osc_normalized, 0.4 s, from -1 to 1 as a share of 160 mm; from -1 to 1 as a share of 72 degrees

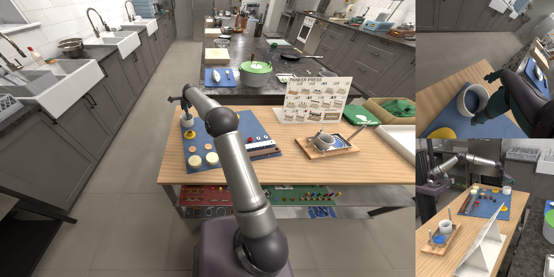R 755 295 949, 0 0 -100, 93 38 0, 96, tips 14 -9 124, 24 102 125, 6 103 126, -10 40 66, -21 39 60. Base. Head 0 48. Camera 22 155 1510, 67 0 -74, 0 -100 0

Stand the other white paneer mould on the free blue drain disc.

[0.001, -0.011, -0.002, 0.000, 0.000, 0.000, -1.00, 0.000, 0.000, 0.000, 0.000, 0.000, 0.000, 0.000, 0.000, 0.000, 0.000, 0.000, 0.000, 0.000, 0.000, 0.000, 0.000, 0.000, 0.000, 0.000, 0.000]
